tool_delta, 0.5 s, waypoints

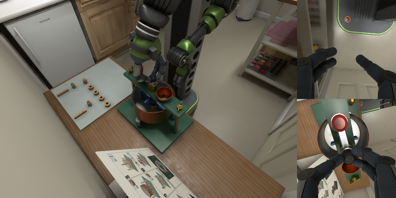R -7 374 371, 11 99 4, 81 -12 58, 12, tips 0 -13 142, 12 17 145, -12 17 146. L 161 703 646, 0 100 0, 73 0 68, 36, tips 0 27 146, 12 -26 147, -12 -26 147. Base. Camera 1429, -3 80 60, 100 4 0

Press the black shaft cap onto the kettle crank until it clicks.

R501501493500501500488t500532480i500469485m500468484 L499499500500500500501t500501500i500500500m500500500 B500500500
